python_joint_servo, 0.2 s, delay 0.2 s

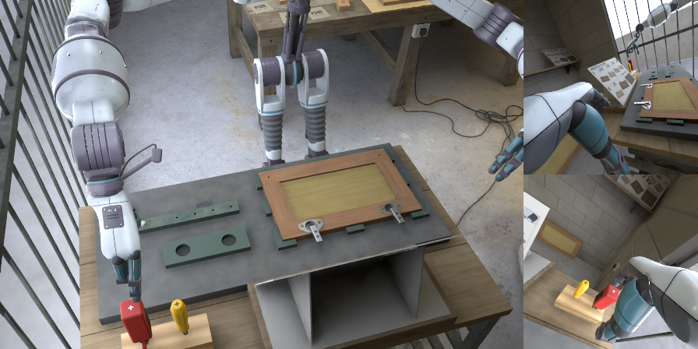R joints 118 58 -123 63 102 -43 5, 838 -625 269, 1 -2 -100, 100 -6 1, 63, tips 21 2 153, 22 116 154, 8 54 94. L joints 52 53 -34 83 111 -68 -43, 712 318 191, -4 -42 -91, -55 76 -33, 119, tips 21 14 152, 30 -130 154, 6 -130 154. Torso joints 556. Base. Camera 1407 -521 1078, -67 18 -72, 26 96 0
right.servo_j([2.068, 1.020, -2.142, 1.099, 1.780, -0.743, 0.094])
right.gripper.move(0.063)
right.move_thumb(0.021, 0.002, 0.153)
right.move_index(0.022, 0.116, 0.154)
right.move_middle(0.008, 0.054, 0.094)
left.servo_j([0.914, 0.925, -0.585, 1.445, 1.938, -1.185, -0.756])
left.gripper.move(0.119)
left.move_thumb(0.021, 0.014, 0.152)
left.move_index(0.030, -0.130, 0.154)
left.move_middle(0.006, -0.130, 0.154)
torso.move(0.556)
base.move(0.000, 0.000, 0.000)

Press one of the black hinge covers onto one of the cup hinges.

right.servo_j([2.110, 1.273, -2.103, 1.435, 1.584, -0.750, 0.170])
right.gripper.move(0.039)
right.move_thumb(0.023, 0.020, 0.141)
right.move_index(0.022, 0.099, 0.147)
right.move_middle(0.008, 0.054, 0.093)
left.servo_j([0.915, 0.925, -0.586, 1.446, 1.936, -1.185, -0.755])
left.move_thumb(0.021, 0.013, 0.152)
